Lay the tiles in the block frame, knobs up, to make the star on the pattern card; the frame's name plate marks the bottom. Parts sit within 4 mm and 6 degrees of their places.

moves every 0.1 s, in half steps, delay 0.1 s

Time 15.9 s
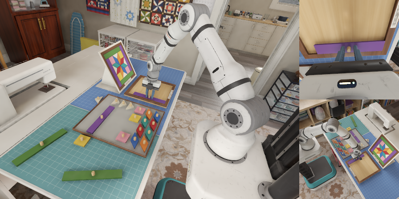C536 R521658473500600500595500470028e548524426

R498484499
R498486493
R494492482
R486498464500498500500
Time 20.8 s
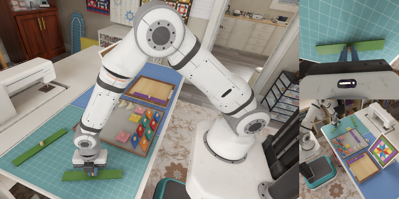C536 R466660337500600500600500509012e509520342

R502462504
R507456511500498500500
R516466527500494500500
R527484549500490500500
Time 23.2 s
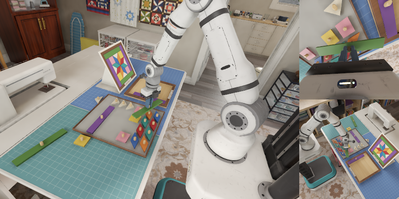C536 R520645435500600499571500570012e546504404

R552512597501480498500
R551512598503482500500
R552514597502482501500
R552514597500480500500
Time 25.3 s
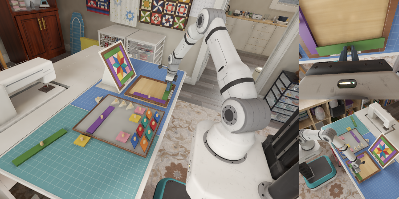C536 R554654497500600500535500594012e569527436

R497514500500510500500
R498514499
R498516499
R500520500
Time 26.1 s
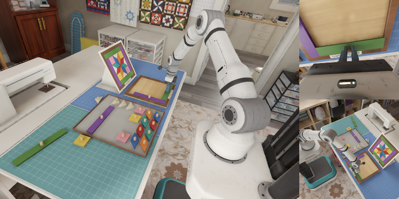C536 R554657497500600500539500592012e568529437

hold
R502514501500500500500
hold
hold
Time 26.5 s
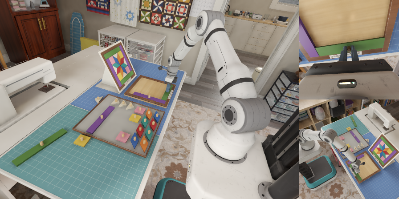C536 R554657497500600500539500592012e569529437

hold
R502514501500500500516
hold
hold
hold
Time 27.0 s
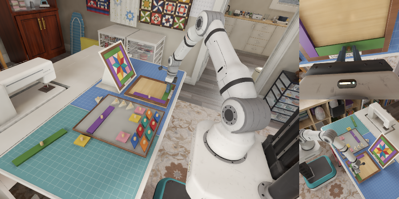C536 R554658497500600500539501592025e569530438

hold
hold
R500504500
R500490500
R498484496
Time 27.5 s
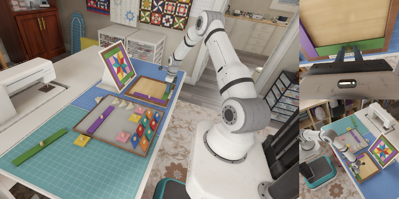C536 R554657497500600500539500592028e569529437

R495488493
R483494489
R467500474
R450504457
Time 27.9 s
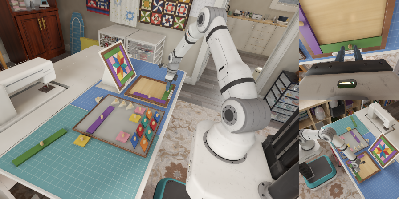C536 R552652496500600500539500592028e568525435

R436504446
R424506438
R419508434
R421508433
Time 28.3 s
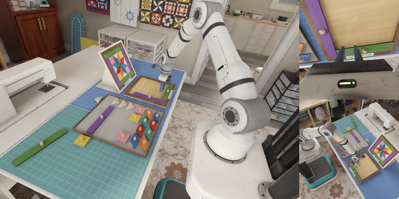C536 R539651485500600500539500592028e560521429

R421508433
R419508434
R419510434
R419510434
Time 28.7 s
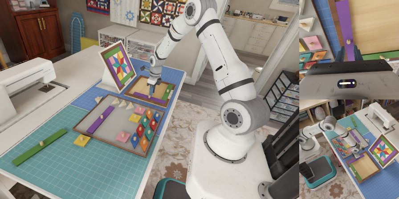C536 R522650470500600500539500592028e550518421

R421510433
R421510433
R419512434
R419512434
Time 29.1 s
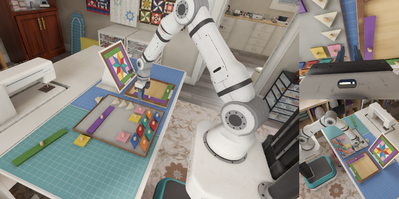C536 R504650456500600500539500592028e539516413

R419514434
R419514434
R421514433
R419514431
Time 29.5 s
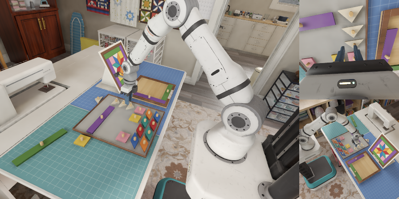C536 R487650442501600500539500592028e529518405

R421514433
R422516434
R421518435
R429520442
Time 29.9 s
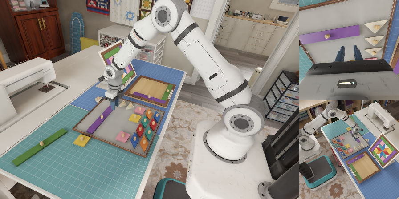C536 R469651427501600500539500592028e520521396

R442520454
R462520468
R479518482
R492516494
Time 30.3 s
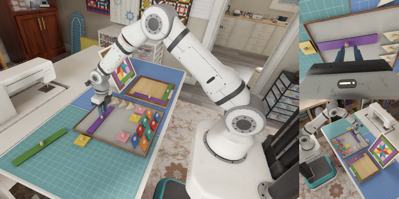C536 R457652417501600500539500592028e513526389

R498514499
hold
hold
R500522500
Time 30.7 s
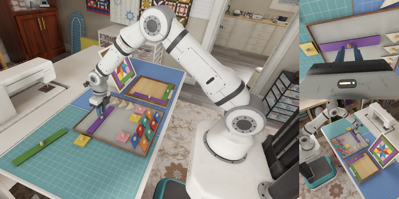C536 R456653416500600500539500592028e512526389

R500532500
R498538499
R498536499500500500472
R501530498
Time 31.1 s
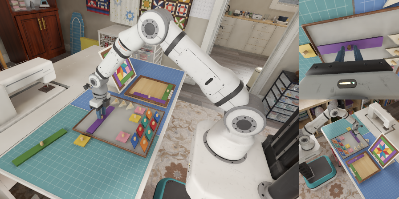C536 R455658416500600500539500592028e511529390

R500520500
hold
R500512500
hold
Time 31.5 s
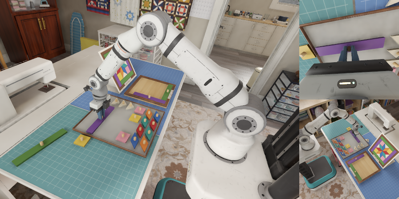C536 R455659416500600500539500592012e510530390

hold
R503496500
R502478501
R503464505
R508462509500504500500
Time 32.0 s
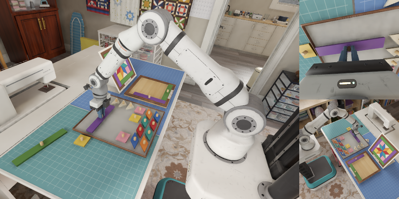C536 R456656416500600500539500592012e511528389

R519472527500512500500
R532486546500518500500
R545498567500526500500
R554502582500532500500
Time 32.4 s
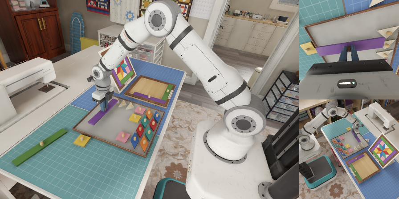C536 R460648421500600500546500589012e516522391

R560504590500536500500
R561506591500536500500
R561508591500536500500
R560508593500536500500
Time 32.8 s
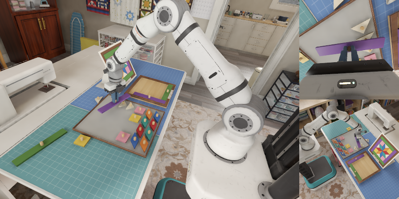C536 R472646440500600500567500574012e524521402

R560508593501536498500
R560510593501536498500
R561510591500536500500
R561510591502538501500
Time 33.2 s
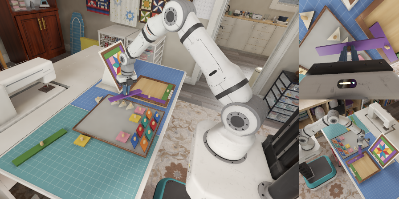C536 R485645460500600500585500553012e531523412

R561510591503538500500
R561512591501536498500
R560512593500536500500
R560514593500536500500
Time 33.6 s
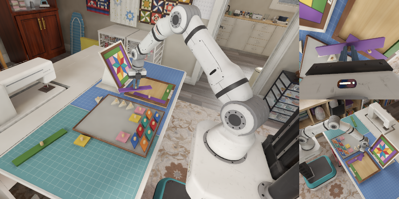C536 R498645480500600500596500527012e539527422

R561514591500536500500
R560514590500536500500
R560514590501536498500
R560514590503536500500
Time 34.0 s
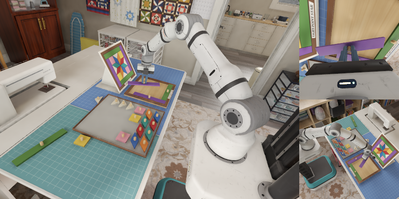C536 R511646500500600499600500500012e547535433

R558516586502534501500
R555516581500532500500
R545518570500528500500
R536520557501522498500
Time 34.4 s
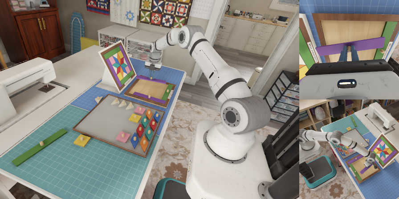C536 R524647519500600499597500474012e554548441

R526526540503516500500
R518532528502510501500
R510536516500506500500
R505538507
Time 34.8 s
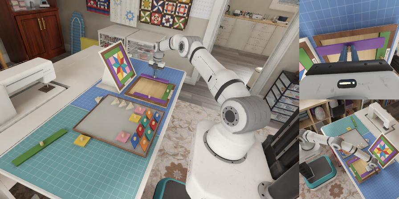C536 R530650528500600500593500462012e558560446

R502534501
R502524501
hold
R500514500
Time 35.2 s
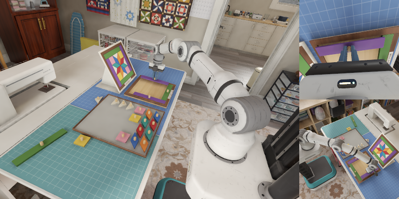C536 R531654529500600500592500461012e558564447

hold
hold
hold
R498514499
R497518500
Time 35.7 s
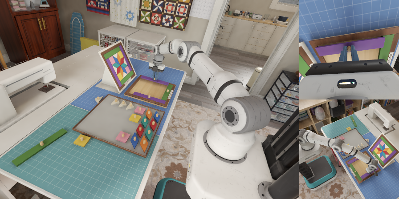C536 R531655529500600500592500461012e558565447

R497520500
R500522500
R500520503
R500520506
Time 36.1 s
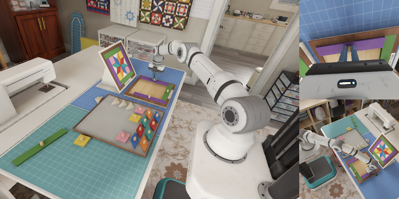C536 R530657529500600500592500461012e558566447

R499518504
R499518502
hold
hold
